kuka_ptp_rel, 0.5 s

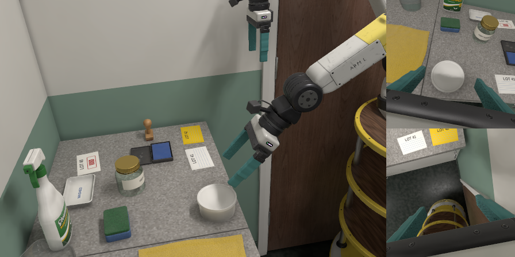R joints -4 22 -5 75 -7 83 0, 615 -205 303, 0 0 -100, 0 -100 0, 110. L joints 9 35 7 90 -13 15 -4, 814 199 144, 64 -8 -76, -12 -99 0, 110. Camera 993 947 707, -10 -86 -50, -99 16 -7

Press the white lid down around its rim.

L: PTP_REL {A1 -0.28, A2 2.93, A3 -0.61, A4 -1.18, A5 -0.23, A6 -1.78, A7 0.05}
